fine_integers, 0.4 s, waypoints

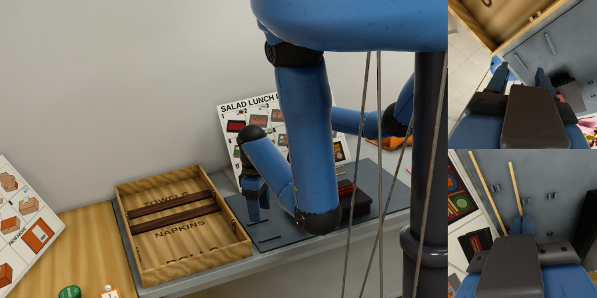R 554 -51 873, 0 0 -100, -100 1 0, 5. L 340 239 951, 0 0 -100, 71 -70 0, 60. Base. Camera -873 639 1762, 87 -23 -43, -31 -94 -12
55392,-5128,87299,22149,-22274,17,483,33990,23941,95066,-28977,-12135,25,6016,0,0,0

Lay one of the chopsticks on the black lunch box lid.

51652,-3484,91371,22258,-22203,31,47,33980,23936,95067,-28962,-12130,15,6015,3,0,-1
